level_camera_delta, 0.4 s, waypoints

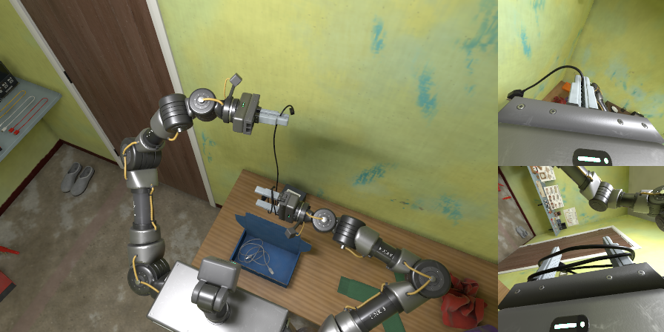R -13 1023 513, -91 1 41, 0 -100 0, 79. L 55 732 585, 98 7 -21, -19 -20 -96, 3. Base. Camera 1793, -4 85 52, 100 5 0

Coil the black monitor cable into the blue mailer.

R529531564500500500501 L467541409581489540497
